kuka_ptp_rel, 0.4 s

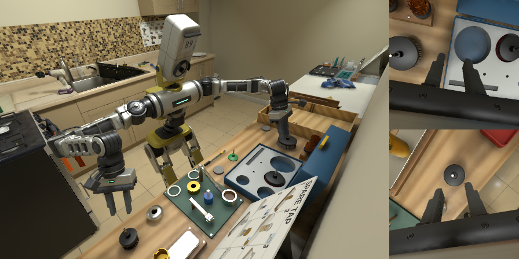R joints 58 87 -40 112 -102 97 -123, 398 -460 136, 28 -20 -94, -57 -82 0, 36. L joints 89 43 -70 93 74 -96 48, 545 224 146, 35 2 -94, 5 -100 0, 31. Torso joints 353. Base. Camera 810 -479 622, -66 52 -55, 65 76 -6

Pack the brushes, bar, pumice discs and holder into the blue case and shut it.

R: PTP_REL {A1 0.15, A2 -0.15, A3 0.10, A4 -0.10, A5 -0.01, A6 0.28, A7 -0.06}
L: PTP_REL {A1 -0.63, A2 14.07, A3 0.48, A4 6.89, A5 2.01, A6 0.21, A7 1.11}
L: GRIP(34.5)
SET_torso({t1 -1.1})
